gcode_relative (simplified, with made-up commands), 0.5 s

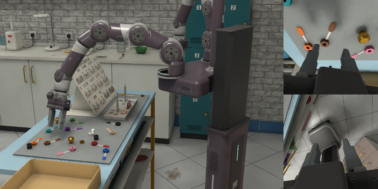R 357 -294 246, 1 -1 -100, -33 -94 0, 48. L 412 580 87, -9 35 -93, -97 -24 0, 47. Base. Camera -841 1406 698, 63 -71 -31, -75 -66 -1

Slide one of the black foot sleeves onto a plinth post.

T1 G91 G1 X0.0 Y0.7 Z0.2
T2 G91 G1 X21.7 Y101.1 Z-15.8 A3.9 B0.7 C-8.7 S46.8
